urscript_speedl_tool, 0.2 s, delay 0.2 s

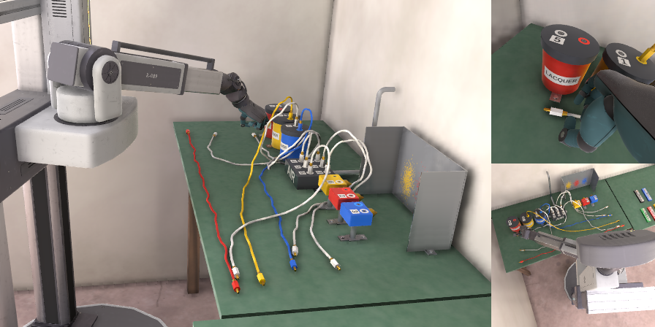R 66 675 2001, -6 94 35, 100 7 0, 8, tips 17 28 104, 18 67 105, 6 36 86, -8 31 78, -18 32 70. Base. Camera 1518, 2 38 93, 100 -5 0

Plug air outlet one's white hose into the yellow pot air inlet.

speedl(in_tool([0.022, 0.008, 0.085, 0.03, -0.01, -0.07]), a=5)
rq_move(233)
set_thumb([0.000, 0.000, 0.000])
set_index([0.000, 0.000, 0.000])
set_middle([0.000, 0.000, 0.000])
set_ring([0.000, 0.000, 0.000])
set_little([0.000, 0.000, 0.000])
set_base([0.000, 0.000, 0.00])
